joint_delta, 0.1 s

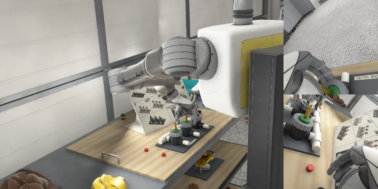R joints 59 50 -71 55 124 -62 -86, 691 -347 75, 0 0 -100, 8 100 0, 63, tips 12 12 134, 25 90 135, 7 91 136, -11 44 71. L joints 68 20 -80 87 101 -57 -58, 512 -109 92, 0 0 -100, 60 80 0, 60, tips 12 -12 134, 26 -89 136, 7 -89 135, -11 -44 71. Torso joints 839. Base. Camera -700 833 741, 83 -47 -30, -52 -85 -7

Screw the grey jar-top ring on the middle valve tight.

R500500500501500501501499t500500500m500500500r500500500 L498502501502501501499499t500500500i500501500m500501500r500500500 B500500500
